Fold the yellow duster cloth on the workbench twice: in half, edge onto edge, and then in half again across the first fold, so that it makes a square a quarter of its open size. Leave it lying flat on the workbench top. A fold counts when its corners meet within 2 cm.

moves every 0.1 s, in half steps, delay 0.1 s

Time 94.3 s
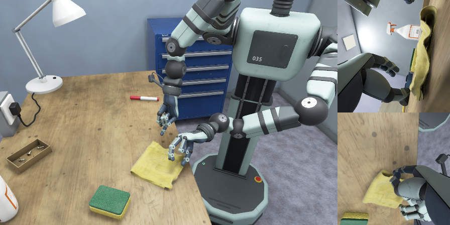C538 R493623388444546431551585514000t527566580i525592602m505534554r492532550e542519417 L511635364463558428575565513036t513485605i520437606m506437605r491466555e613600384

R466494402523498485500 L510494507508504502500
R466504396525498485500 L509496511508506504500e518508493
R466514396525498485500 L511496515510508505500
R471524410521498485500 L511498517512510505500
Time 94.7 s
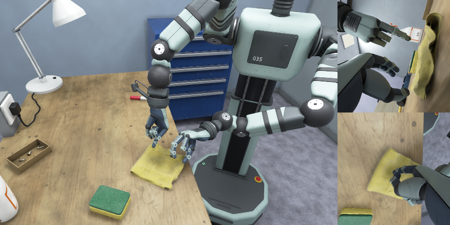C538 R485623367451563440560575529000t527566580i525592602m505534554r492532550e536525414 L512633365459561433574565514036t513485605i520437606m506437605r491466555e616600382

R476530426517496487500 L513496517512510505500
R485532453510498493500 L513498517512510505500
R493530476504498496500 L513498517512510505500
R501524490 L513496517512512505500
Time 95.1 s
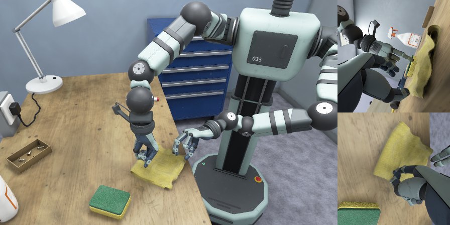C538 R479631352458575449566564540000t527566580i525592602m505534554r492532550e520542411 L514634369452566442573567515036t513485605i520437606m506437605r491466555e621600379

R502520496 L513496517510512505500
R496512498 L513498515510510503500
R488504495 L511498517512508503500
R484500495 L505498512508506502500
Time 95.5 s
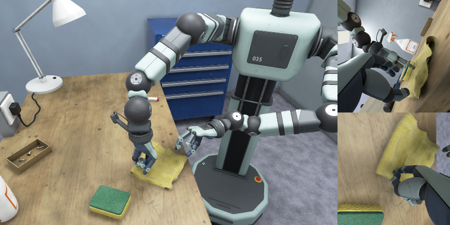C538 R479635350459575449566563541000t527566580i524592602m505534554r492532550e517548411 L516633372446569451573567514036t513485605i520437606m506437605r491466555e626600377

R484500497 L502500508e504510504
R484500495 L500502504e500508506
R484498495 L500502504
R490486499i500500499 L500502506
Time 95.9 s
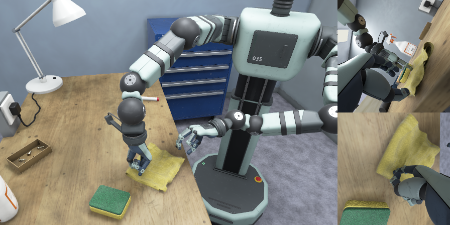C538 R475635348459576449566563541000t527566580i524592602m505534554r492532550e514552412 L516634374444570455572567515036t513485605i520437606m506437605r491466555e627601377

R496472506 L500502506
R493448518506504500500 L502500506
R488434525510506501500i500501500 L502498506
R493452520506504500500 L502498506
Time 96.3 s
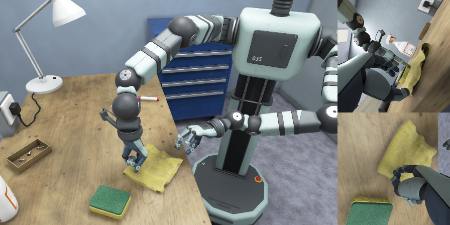C538 R472630349459576450567562541000t527566580i524592601m505534554r492532550e512550413 L516634375444570455572567515036t513485605i520437606m506437605r491466555e627601377

R499482510
hold
hold
hold
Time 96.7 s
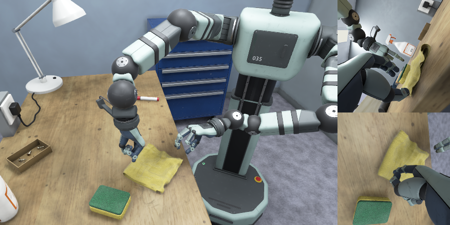C538 R470624352458578453567561541000t527566580i524593602m505534554r492532549e511547415 L515634375444570455572567515036t513485605i520437606m506437605r491466555e626601378

hold
R506496502
R508496502
hold
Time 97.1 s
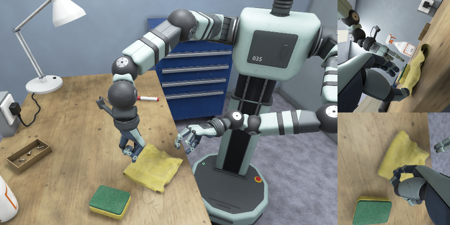C538 R470624352458578453567561541000t527566580i524593602m505534554r492532549e512547415 L515634375444570455572567515036t513485605i520437606m506437605r491466555e626601378

hold
hold
L493502488
L483506477
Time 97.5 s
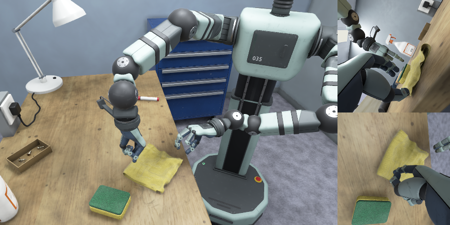C538 R471624351458578453567561541000t527566580i524593602m505534554r492532549e512546415 L515634375444570455572567515036t513485605i520437606m506437605r491466555e626601378

L483510479
L491514487
R504498504 L498516496
L502516500
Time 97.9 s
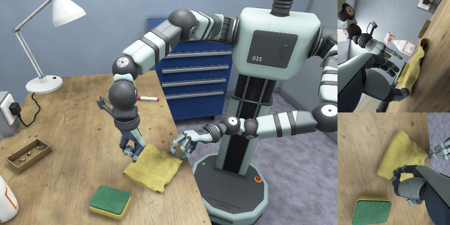C538 R471624351458578453567561541000t527566580i524593602m505534554r492532549e512546415 L512637371444570455572567515036t513485605i520437606m506437605r491466555e624601379

L500508498
L496502494
L494500492
L494500492
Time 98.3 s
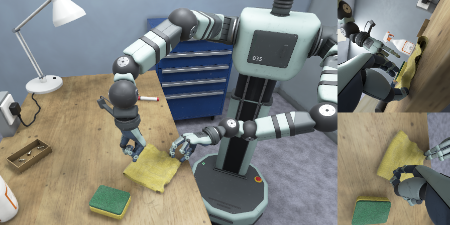C538 R471624352458578453567561541000t527566580i524593602m505534554r492532549e512546415 L511639370444570455572568515034t512484604i520437606m506437605r491466555e623602380

L494498492e496506504
L496498492t500502500
hold
hold
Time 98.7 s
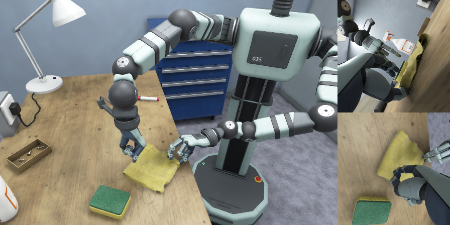C538 R471624352458578453567561541000t527566580i524593602m505534554r492532549e512546415 L509639368444570455572567515034t513484604i520437606m506437605r491466555e622602380

Lt500502500
hold
Lt500502500
L506494504
L514490507
L525484510494508502500
L533482512488516503500t500499500
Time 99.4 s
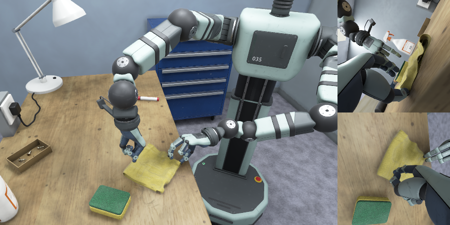C538 R471624352458578453567561541000t527566580i524593602m505534554r492532549e512546415 L510638369444570455572567515036t512485604i520437606m506437605r491466555e623602379

L530486502488518503500
L518492493490514501500
L513494489492512500500
L511496491494512500500
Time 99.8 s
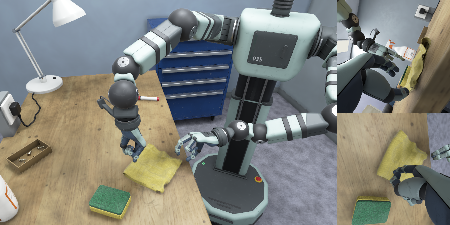C538 R471624352458578453567561542000t527566580i524593602m505534554r492532549e512546415 L516635369438565456572569501035t512485604i520437606m506437605r491466555e629599375

L508498494496508500500
hold
hold
hold
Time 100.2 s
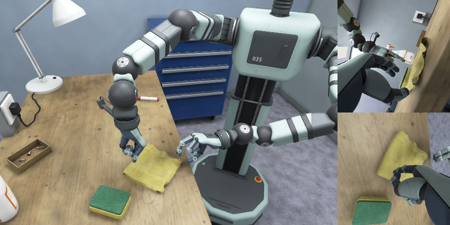C538 R471624352458578453567561541000t527566580i524593602m505534554r492532549e512546415 L517635367436564458572569494035t512485604i520437606m506437605r491466555e631597373

L498496502508490494500t500497500i500504500m500503500
L496496502517478487500t500495500i500506500m500505500
L494494502521476483500m500505500e486500505
L496494502521476483500t500496500i500505500m500505500
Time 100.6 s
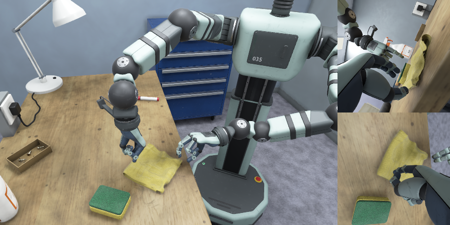C538 R471624352458578453567561541000t527566580i524593602m505534554r492532549e512546415 L516635368444571457576564507028t513481604i520441606m506440605r491466555e629596374

L496496502521474483500t500496500m500504500
L496496502521476483500
L496494500521476483500t500497499i500503499m500502499
L496494500521476485500t500500501i500501500m500501500
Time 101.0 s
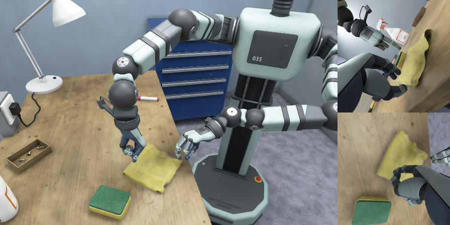C538 R471624352458578453567561541000t527566580i524593602m505534554r492532549e512546415 L515635367462584461580551531020t513477604i520445606m506445605r491466555e626596375

L496498502523478487500t500499500i500501500
L498502502523480487500t500495499i500502499m500502499r500500499e472530532
L500504502525482489500t500499500i500499500m500499500r500500501
L500504502525482489500
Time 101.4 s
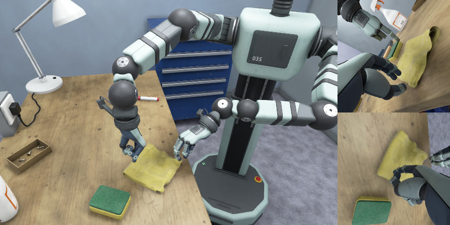C538 R471624352458578453567561541000t527566580i524593602m505534554r492532549e512546415 L514635368476593472578536551015t513475604i520447605m506446604r491466555e620601380

L498502502525482489500m500499501r500500501
L498504504523482491500
L500512502514488493500
L502518500506492496500
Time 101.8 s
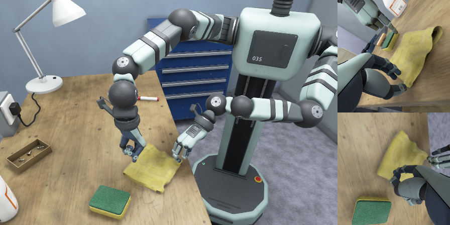C538 R471624352458578453567561541000t527566580i524593602m505534554r492532549e512546415 L514637369486598486572520566018t513476605i520445605m506445605r491466556e613605387

L504516500
L502512502500500500500
L502510500
L502508500
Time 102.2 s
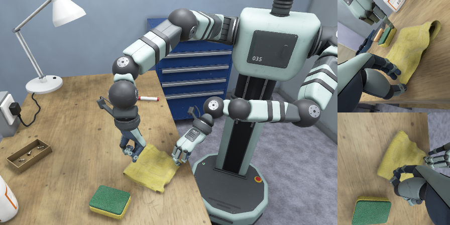C538 R471624352458578453567561541000t527566580i524593602m505534554r492532549e512546415 L514641368487598488571518568018t513476605i520445605m506445605r491466556e612605389

hold
hold
hold
L500498500t500496500i500503500m500504500
L498498500t500494500i500505500m500505500
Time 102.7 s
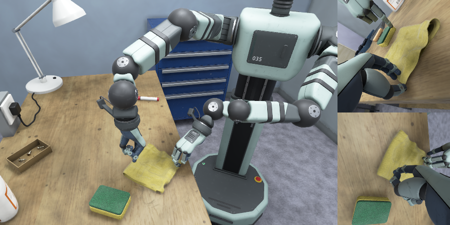C538 R471624352458578453567561541000t527566580i524593602m505534554r492532549e512546415 L514642368487598488571518568018t513476605i520445605m506445605r491466556e612605389

L496498500i500505500m500505500
L494498500t500495500i500505500m500506500
L494498500t500495500i500505500m500506500
L496498498t500495500i500505500m500506500
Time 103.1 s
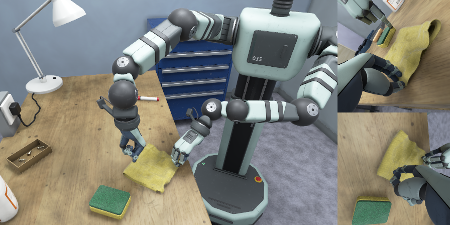C538 R471624352458578453567561541000t527566580i524593602m505534554r492532549e512546415 L512642368487598488571518568005t513470605i520451606m506452606r491466556e611604389

Lt500495500i500506500m500506500
Lt500494500i500506500m500506500
Lt500494499i500507498m500506499
Lt500494499i500504499m499503499
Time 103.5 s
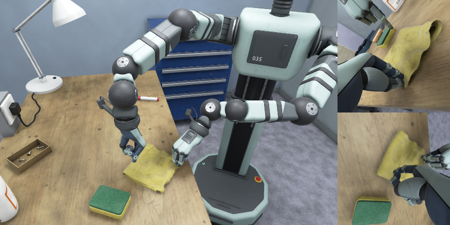C538 R471624352458578453567561541000t527566580i524593602m505534554r492532549e512546415 L511642367487598488571518568000t513465606i520458606m506458607r491466556e610603389

Lt500491497i499503499m499505497r500500499
Lt501486495i498504498m499507496r500500497
Lt501484495i498506498m499508496
hold
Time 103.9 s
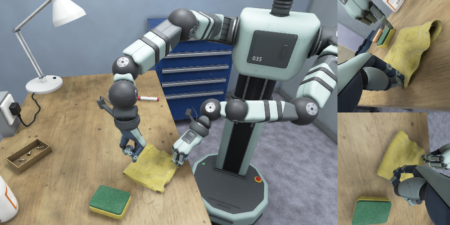C538 R471624352458578453567561541000t527566580i524593602m505534554r492532549e512546415 L511642367487598488571518568000t513464605i520460605m507459606r491466554e610603389

Lt501486495m498507496r500500498
L504490502t500493497i499501499m499502497r500500499
L504480504t499506499i500492501m500491500r500500501
L504474508498500504500t499514499i499485500m499485499r500500503
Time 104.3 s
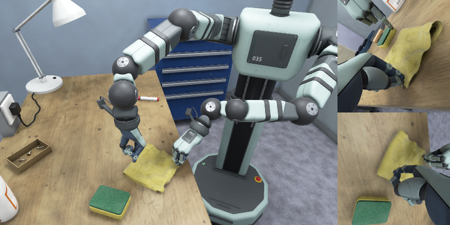C538 R471624352458578453567561541000t527566580i524593602m505534554r492532549e512546415 L511641368487598488571518568000t513464605i521458605m506458606r491466552e610603389

L505476514496500506500t499515499i500486500m499486500
L505486514496500506500t500511500i499490500
L503494510496500504500
L504498508496500504500m500498500
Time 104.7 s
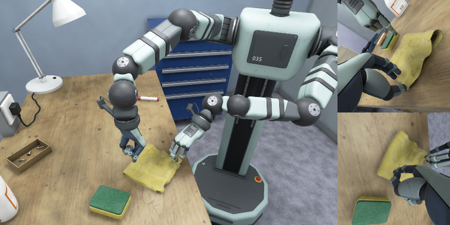C538 R471624352458578453567561541000t527566580i524593602m505534554r492532549e512546415 L512637370484598485571522567022t512478604i520443605m505444605r491466555e611604388

L504498506
L504498504498500502500
hold
L502498502
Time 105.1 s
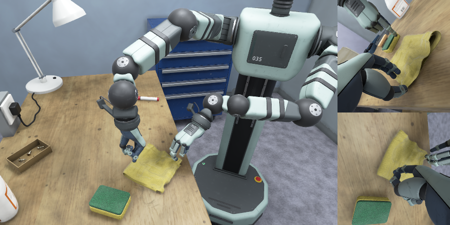C538 R471624352458578453567561541000t527566580i524593602m505534554r492532549e512546415 L512637371482597483570525567024t513479605i519443606m505442605r491466555e612604387

hold
L502500502
L500506498e498506506
L500514494e496504506
L500514496
L502510498
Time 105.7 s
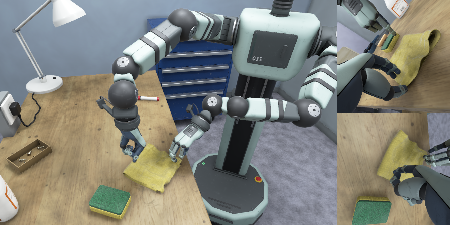C538 R471624352458578453567561541000t527566580i524593602m505534554r492532549e512546415 L511639370482597483570524567024t513479605i519443606m506442605r491466555e612604388

L502508502
L502508500
hold
hold
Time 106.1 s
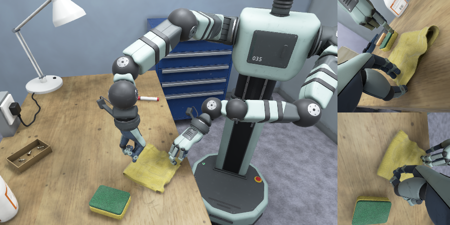C538 R471624352458578453567561541000t527566580i524593602m505534554r492532549e512546415 L511641370482597483570525567024t513479605i519443606m506442605r491466555e612604388

L504498502
hold
Lt500497500i500503500m500502500
L502498498t500494500i500506500m500505500
L500500496502500498500m500505500
L498498496t500495500i500506500m500505500
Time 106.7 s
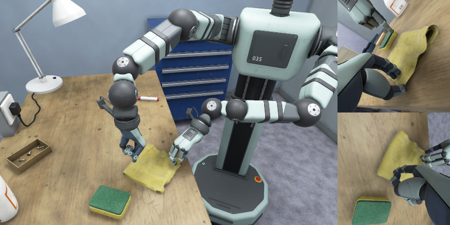C538 R471624352458578453567561541000t527566580i524593602m505534554r492532549e512546415 L511641369482597483570525567019t513477605i520445606m505444605r491466555e612604388

L498498496502500498500t500495500i500506500m500506500
L498498496502500498500t500495500i500506500m500505500
L498498496502500498500t500495500i500507500m500506500
Lt500495500i500507499m500506500
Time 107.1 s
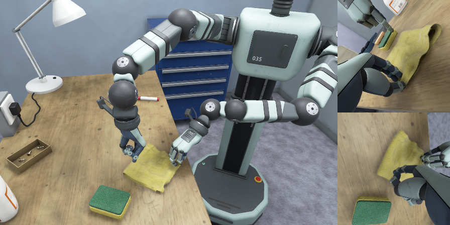C538 R471624352458578453567561541000t527566580i524593602m505534554r492532549e512546415 L510642368484598485571522567006t513470605i520452606m506451606r491466555e610603389

Lt500495500i500508498m500506500
L504498502500500500500t500494500m500506500
Lt500492499m500506499
Li499503499m499503498
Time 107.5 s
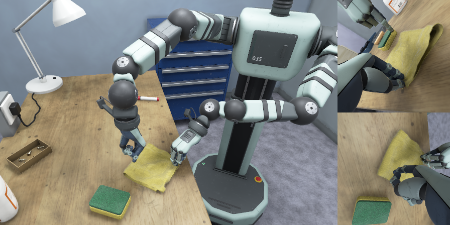C538 R471624352458578453567561541000t527566580i524593602m505534554r492532549e512546415 L510641368485598485571521568000t513468606i521458605m506457607r491466555e610603389

Lt500489497i499504499m499506497
Lt501485495i498505498m499509496r500500498
Lt501483494i498506498m499510495
Lr500500498
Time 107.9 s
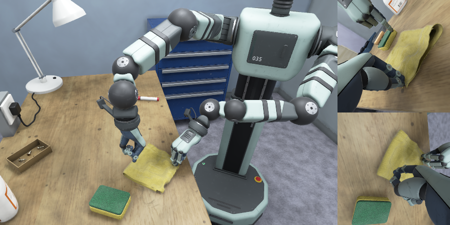C538 R471624352458578453567561541000t527566580i524593602m505534554r492532549e512546415 L510642368485598485571521568000t513467606i520462604m507457607r491466554e610603389

Lr500500498
L502490500t500487495i499502499m498506496
L504478500498500502500t500499498i500493501m499497498r500500501
L508474498492508508500t500510499i500484502m499488499r500500503
L512480493487516511500t500513499i500483501m500487499r500500503
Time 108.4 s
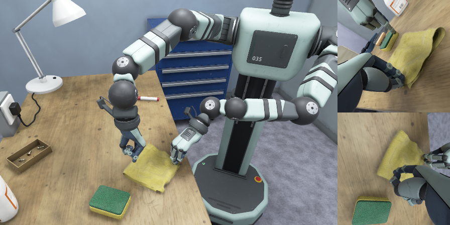C538 R471624352458578453567561541000t527566580i524593602m505534554r492532549e512546415 L510639368483597484571523567000t513466605i521459605m506455606r491466553e610603389

L517486491485522513500i500487501m500489500
L517486491483524513500i499493500m500495500
L514490493483524515500
L512494495481524515500e539496476
